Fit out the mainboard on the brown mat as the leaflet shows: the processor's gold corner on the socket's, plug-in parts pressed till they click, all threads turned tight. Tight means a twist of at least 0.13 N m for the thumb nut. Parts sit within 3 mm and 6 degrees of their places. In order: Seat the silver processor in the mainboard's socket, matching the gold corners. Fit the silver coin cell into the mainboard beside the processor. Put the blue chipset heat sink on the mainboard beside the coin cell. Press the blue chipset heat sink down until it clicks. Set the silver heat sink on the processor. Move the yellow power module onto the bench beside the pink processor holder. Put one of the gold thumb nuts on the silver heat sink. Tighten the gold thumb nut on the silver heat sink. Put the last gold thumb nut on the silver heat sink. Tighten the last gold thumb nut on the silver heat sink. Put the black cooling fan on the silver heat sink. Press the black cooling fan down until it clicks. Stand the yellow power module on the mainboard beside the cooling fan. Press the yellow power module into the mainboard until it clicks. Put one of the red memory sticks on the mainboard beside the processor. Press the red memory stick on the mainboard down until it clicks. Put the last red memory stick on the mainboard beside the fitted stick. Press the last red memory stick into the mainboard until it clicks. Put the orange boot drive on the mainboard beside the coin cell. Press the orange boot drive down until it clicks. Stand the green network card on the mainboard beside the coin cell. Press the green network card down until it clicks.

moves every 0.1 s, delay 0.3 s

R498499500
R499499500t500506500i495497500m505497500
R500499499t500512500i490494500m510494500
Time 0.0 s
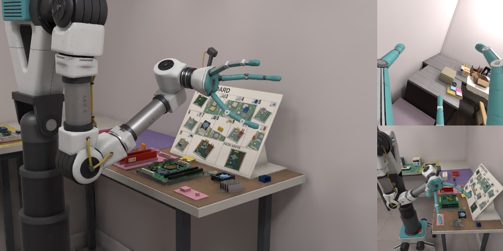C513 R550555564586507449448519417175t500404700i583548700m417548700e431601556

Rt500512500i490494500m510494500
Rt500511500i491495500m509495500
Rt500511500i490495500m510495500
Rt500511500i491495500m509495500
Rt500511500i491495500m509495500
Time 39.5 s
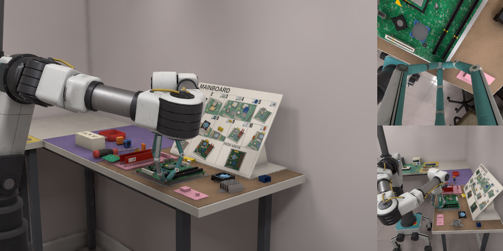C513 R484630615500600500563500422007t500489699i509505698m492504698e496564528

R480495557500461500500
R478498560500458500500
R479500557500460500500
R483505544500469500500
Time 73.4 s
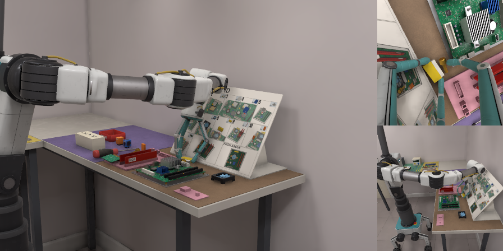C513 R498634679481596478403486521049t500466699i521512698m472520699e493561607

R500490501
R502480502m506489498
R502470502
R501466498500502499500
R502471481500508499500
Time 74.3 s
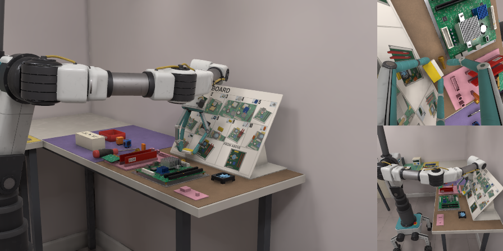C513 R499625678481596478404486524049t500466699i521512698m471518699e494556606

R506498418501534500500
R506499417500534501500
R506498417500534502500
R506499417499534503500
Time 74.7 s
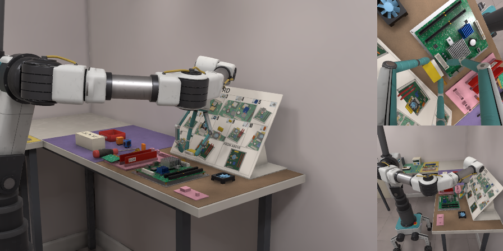C513 R502622658478596486414488549049t500466699i521512698m471518699e502558580

R506501422499532504500
R504510437499525503500
R503520457499518503500
R501526477
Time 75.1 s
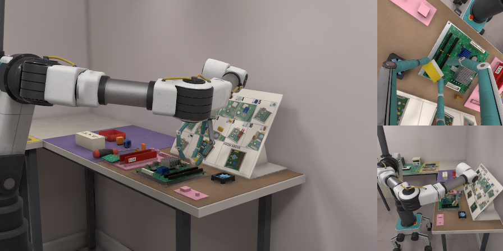C513 R504622633473596496438486577049t500466699i521512698m471518699e502559549

R500527489
R499520496
hold
hold
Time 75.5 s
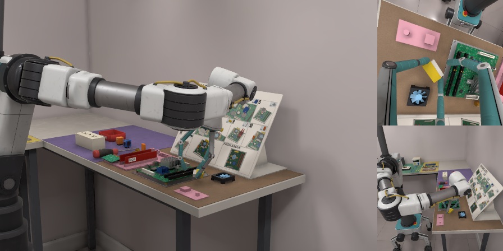C513 R506627617470595502458485590049t500466699i521512698m471518699e498560531

hold
hold
hold
R499500500
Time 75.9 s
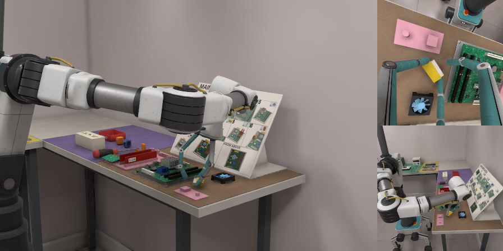C513 R506632615469595502460485590049t500466699i521512698m471518699e497561530

R499502500
R499504500
R498505500
R498504500
hold
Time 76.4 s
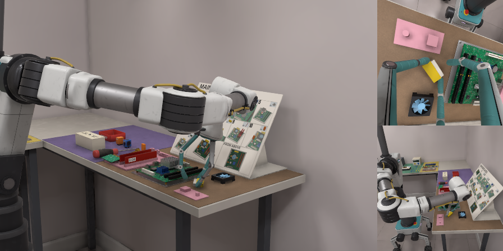C513 R506633615469595502460485590049t500466699i521512698m471518699e497561530

R499498500m505490498
hold
hold
hold
hold
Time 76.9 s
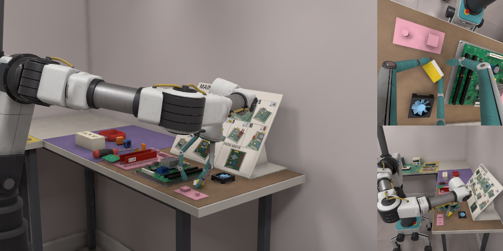C513 R506634615470595502460485590049t500466699i521512698m471519699e497561530

hold
R498499500t500505499m504493499
Rt500501500m501499500
Rt500499500i501500500m500501500
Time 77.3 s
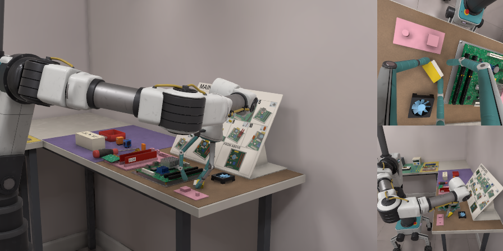C513 R506634615469595502460485590049t500466699i521512698m470518699e497561530

Rt500499500i502501500m499501500
Rt500498500m498501500
Rt500497500i503502500m497501500
R499499501t500494500i508505501m494502500
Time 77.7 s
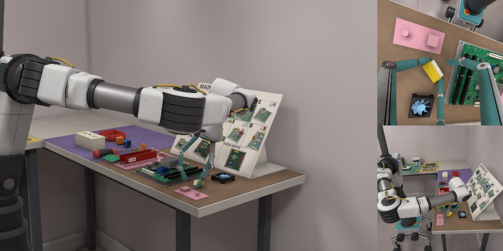C513 R506634615469595502460485590051t500464699i521512698m470519699e497561530

Rt500493500i511506501m493502500
Rt500493500i509506501m493502500
Rt500495501i505503501m494502501
Rm494502501
Rt500501501m499500501
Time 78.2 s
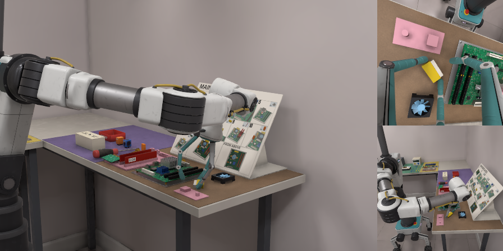C513 R506634616469595502460485590064t500460699i530517699m466521699e497561530

Rt500504500i495497500m505497500
Rt500507499i491495499m510494499
Rt500508499m510493499
Rt500501500i504502500m498500500
Rt500497501i508505501m493503501
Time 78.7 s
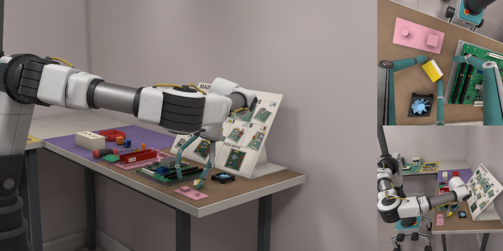C513 R506633616470595502460485590070t500458700i534519699m464522699e497561530

Rt500496501m492504501
Rt500496501m494503501
R499496499m495503501
R499487499t500497500m495502501
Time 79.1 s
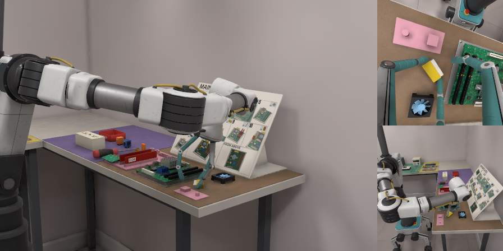C513 R506634616469595502460485590062t500462699i532519699m468519699e497561531

R499476501t500497500
R498464504501498500500t500501500m500499500
R497460512503494500500t500505500i497498500m504498500
R495466527508484499500t500510500i492495500m509495500
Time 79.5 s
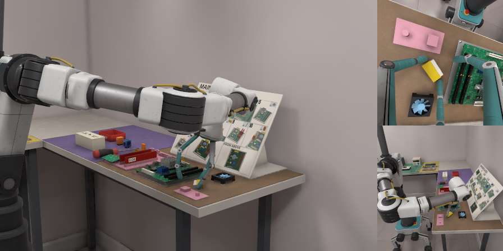C513 R506633615469595502460485590071t500458700i535520700m463522700e497561530

R494475542512476499500t500513500i490494500m511494500
R493486555516468499500t500513500i489494500m511494500
R492493562518465498500t500501500i499499500
R492497565519463498500t500505498i493496498m508496498
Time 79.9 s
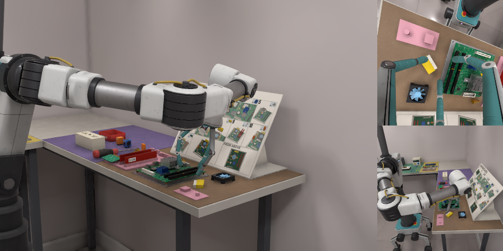C513 R506622619469595503454482587063t500463700i532518700m466519700e498559533

R491498566520463497500t500504500i497498500m503498500
R491499566520462496500t500502499i498499499m503499499
R491499566520462495500t500505499i494497499m508496498
R492499566520463494500t500499500i501500500m501500500
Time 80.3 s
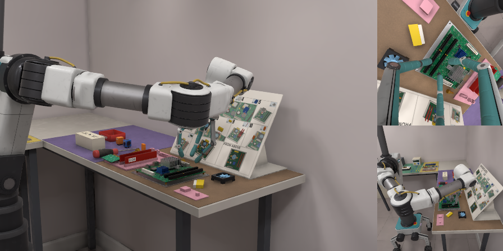C513 R504619637468594509427470561042t500472699i524514699m477513700e501561546

R492501564520464494500t500504500i496497500m503498500
R493507555518469494500t500498501i502501501m497501501
R494514543514475495500t500501500i498499500m502499500
R495520527509485496500t500499501i502501501m498501501
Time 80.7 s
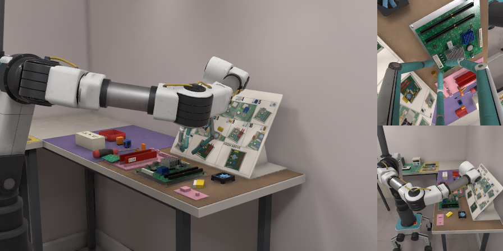C513 R501619658467593516409464519028t500478698i518510698m484510698e503564562

R497521514
R498516505
hold
hold
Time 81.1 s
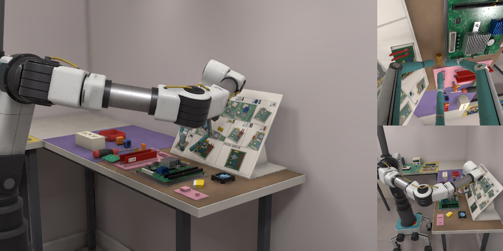C513 R499622674466592521406468486029t500478699i518510699m483510699e502567573

hold
R498499499500500500500
hold
R498499500
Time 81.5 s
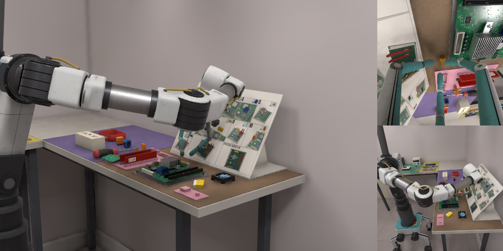C513 R499626676466592522406469483032t500477700i519511700m481511700e501569574

Rt500502500i499500500m501499500
R498500500500501501500t500504499i496498499m504498499
R497502499500502503500t500501500i499500500m501499500
R497504498500502504500t500501500i499500500
R496506498500503505500
R496506499500502504500
R496506500500502503500
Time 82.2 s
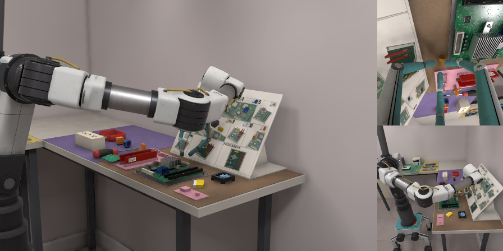C513 R499627675465591522407468484026t500480699i517510699m483510699e501570574

R496505500
R495506501
R495506502
R495506502
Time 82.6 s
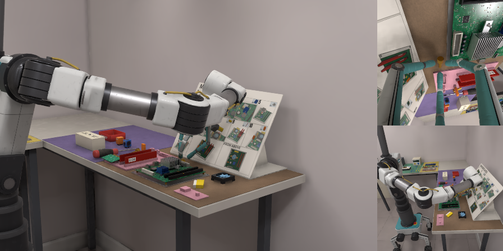C513 R498629675461589523408464486027t500480700i517510699m483510700e501572573

R496506502
R496505502
R496504501
hold
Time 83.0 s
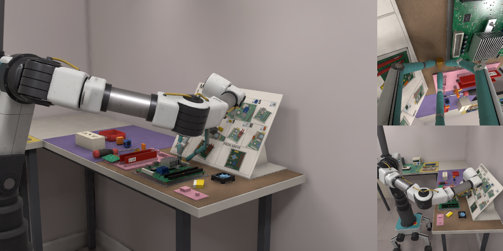C513 R497631675461589523408463486027t500480700i517510699m483510700e501573573

hold
hold
hold
hold
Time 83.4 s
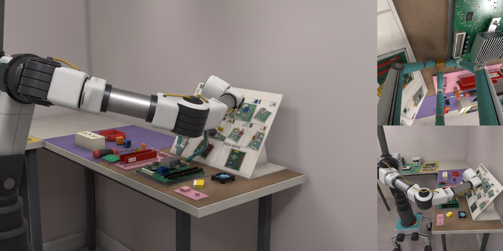C513 R496633676461589523408463486027t500480700i517510699m483510700e500574573

R499500500i501500501
Ri502500501
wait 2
Rt500504500i497498500m504498500
Rt500505500i496497500m505498500
Rt500505500i496497500m505498500
Rt500502499i497498499m502499499
Rt500505498i492495497m506496497
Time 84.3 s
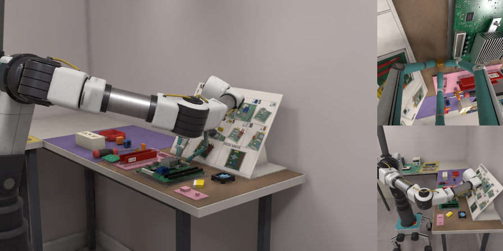C513 R496633676461589523408463486022t500483699i515509700m484509700e500574573

Rt500507497i490493495m508495496
Ri491493496
Rt500508498i492492497m504497499
R498499499i494491498
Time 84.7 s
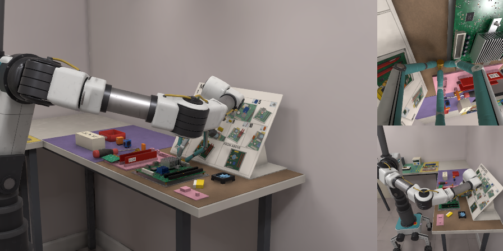C513 R496633676461589523408463486015t500485699i512509699m491506698e500574573

Rm502499500
hold
R499499500i493490496m502499499
hold
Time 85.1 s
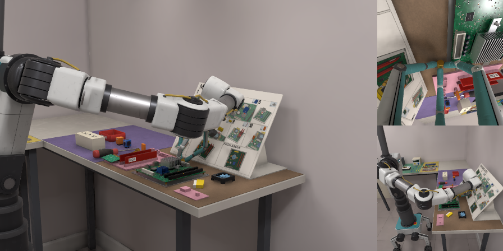C513 R496633676461589523408463486011t500485699i511509699m494503697e500574573

hold
Ri494489496
hold
hold
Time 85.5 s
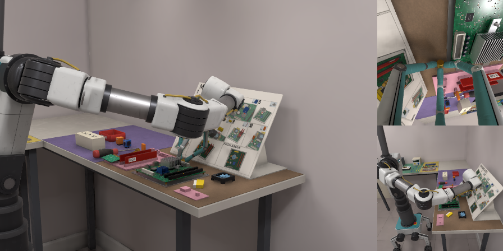C513 R496634676461589523408463486011t500485699i511509699m494503696e500574573

hold
Re498508502
Re495517504
Re492524506
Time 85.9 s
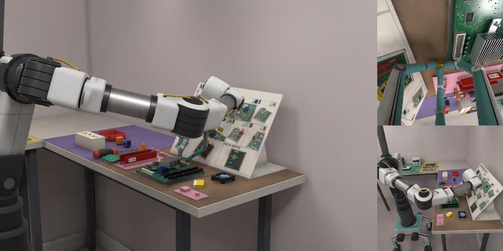C513 R496634676461589523408463486011t500485699i512508699m495503696e500574573

Re490527508
Re489528509
Re488529510
Re487529511
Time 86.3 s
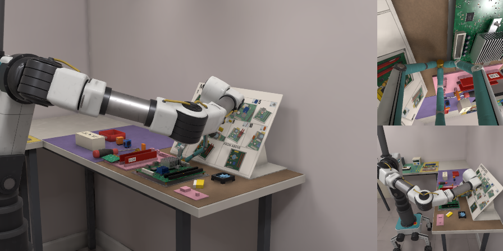C513 R496634676461589523408463486011t500485699i512508699m495503696e499578574

R498495500e489523511
R498484500e494511510
R499472500
R499460499
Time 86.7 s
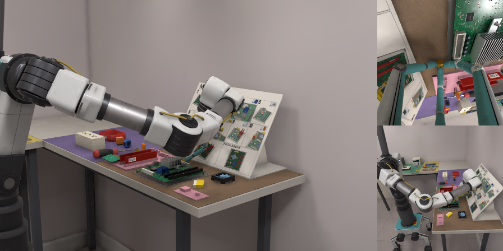C513 R496633676461589523408463486011t500485699i512508699m495503696e496587576

R498455498502498498500e504488506
R497454495505493494500e505489499
R495461489509487489500
R494473484514481483500
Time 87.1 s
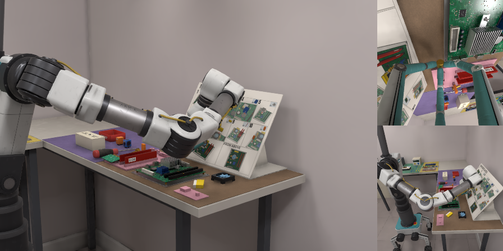C513 R496625676461589523408463486011t500485699i512508699m495503696e495588579

R493485480517476478500
R492493477518473475500
R492497477517472473500
R492498477516471472500
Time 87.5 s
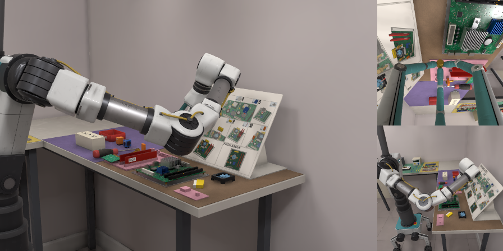C513 R496614673469591528407477470011t500485699i512508699m495503696e496586576

R492499477515471471500i494489497m500498500
R491499477513471470500
R491499477512472469500
R491499477511472469500i492491496m502500499
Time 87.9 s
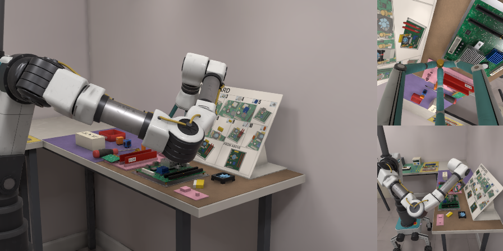C513 R495614666486591539419512442011t500485699i512508699m495503696e497587561

R492500477509473468500
R492500477508473467500
R491500477506474466500i492490496m500501500
R491500478505475465500
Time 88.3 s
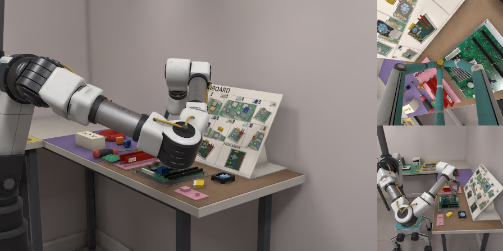C513 R494614660503587549450544425011t500485699i513507700m495502696e495585544

R491500478503476464500
R491501478502476463500i491491496m502499500
R491501478501477463500
R491501478499478462500
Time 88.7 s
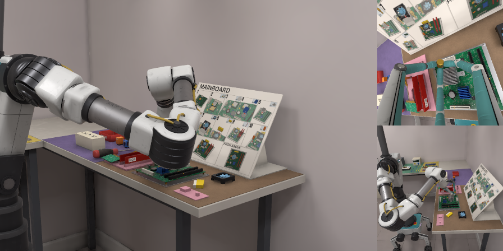C513 R493614653519579558492561421011t500485699i513507699m495503696e492580528

R492501480499481466500m501500500
R494501486499487475500
R496502492499492485500
R497502496499496491500
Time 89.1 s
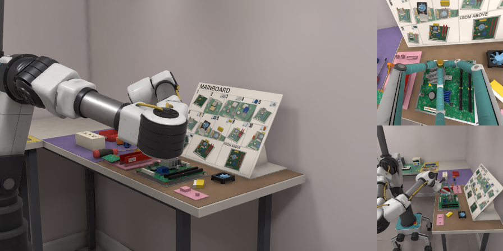C513 R493613646534567566536556425011t500485699i513508699m495503696e487571513

R498502497499498494500
R498502497499498495500
R497502498499498495500
R498502498499498495500
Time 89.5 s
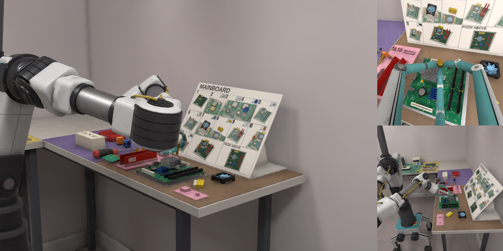C513 R492614644539561569552547429011t500486699i513508699m495503697e484565507

R496502500500497495500
R493501504500496495500e494514496
R491500506500496496500e489532495
R495501501500498496500e480545491
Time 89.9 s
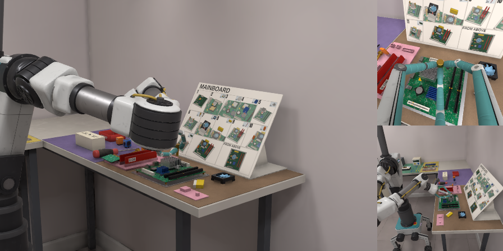C513 R492615643541559569556544430011t500486699i513508699m495503697e484565507

R502505493500500496500e472543485
R504513490e473532484
R504517493e481518488
R502514497500501498500
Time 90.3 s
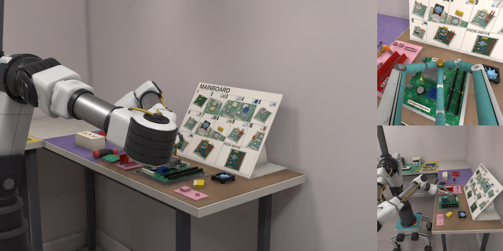C513 R490615644541557571561541432011t500486699i513508699m495503697e481573506

hold
hold
hold
hold
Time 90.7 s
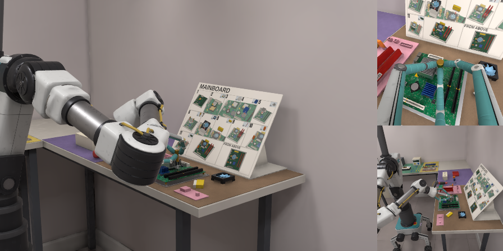C513 R492620642543556571561540432011t500486699i513508699m495503697e475582503

Rt500507498m502499499
R498499501
R498500501
R498502502
R499503503499500500500
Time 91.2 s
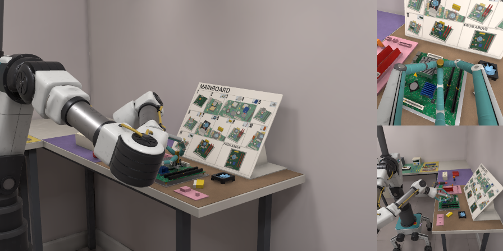C513 R492621642543556571561539431011t500486699i513508699m495503697e474583502

R499505503
R499506502
R499507501
R499506501500501500500
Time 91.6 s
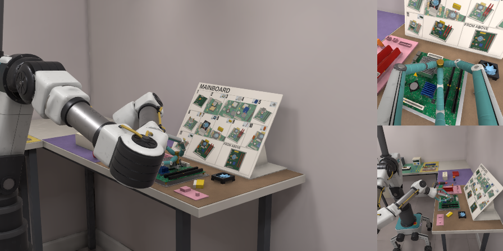C513 R492621642543556571561539431011t500485699i513508699m496503696e474584503

R499506501
R499506501
R498505500500500500500
R499498501
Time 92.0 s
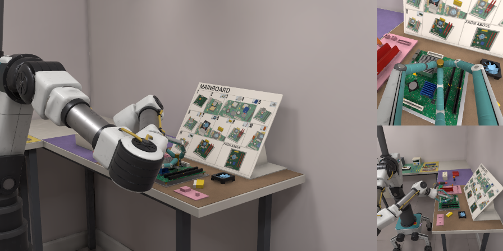C513 R492624642543557570561539431011t500485699i513508699m496503696e473586503

R499498501
Rm499500500
hold
hold
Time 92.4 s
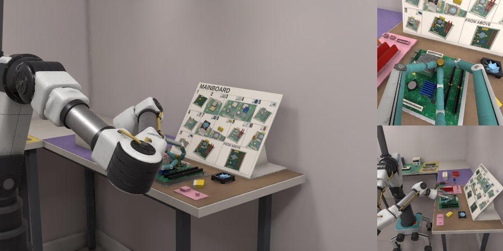C513 R492625642544556570561539431010t500485699i514507699m496502696e473587503

Ri490492496m501499500
Rt500505499i492494497
Rt500502499i497497499m501500500
Rt500499500i501500500m499500500
Rt500499500m498501500
Rt500498500i502500500
Rt500497500i502501500m497502500
Rt500495500i505502500m494504501
Ri504502500m491505502
Ri502501500m492505502
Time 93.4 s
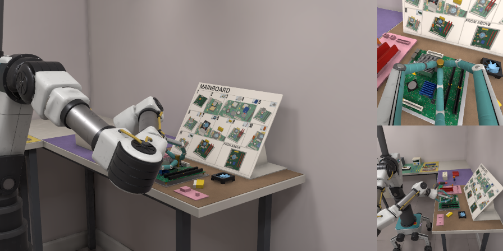C513 R492625642543557570561539431014t500484699i515509700m494503696e473587503

R498498500m494503502
Rm497502501
R499497501495500503500m498501501
R501495503490500506500
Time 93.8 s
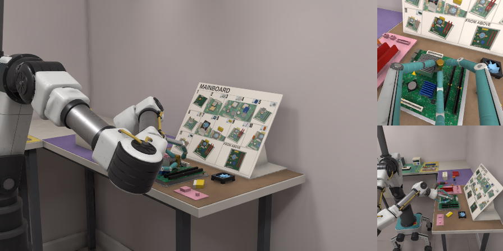C513 R492625642543557570561539431027t500479699i519511700m485508698e473587503

R502492505484500510500
R503491507479500514500
R502489508474500517500
R502489509471499519500
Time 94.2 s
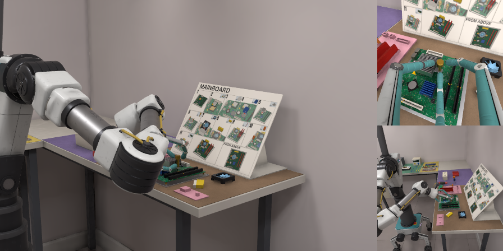C513 R492624642542561568560538429030t500479699i519511700m482510700e474588506

R501489510469499520500
R501490510469498520500t500501500i498499500m501499500e536491584
R501491510470499519500t500503500i495498499m505497499e534476575
R503493508471499517500t500501500i498499500m501499500e529466563
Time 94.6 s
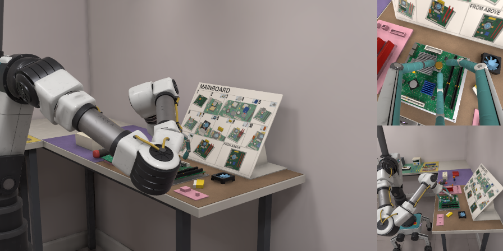C513 R493624643531581549553528420030t500479699i519511700m482510700e483595525

R503494507475500515500t500502500i496498499m504498499e523466552
R503496505479500512500t500500501i501500500m498501500e516470540
R502497503486500508500e510480526
Rt500499500
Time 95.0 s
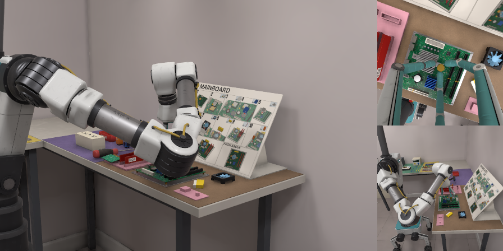C513 R493623644511597520550512414024t500481699i516509699m485508699e494590551

hold
hold
hold
R498499501500500500500
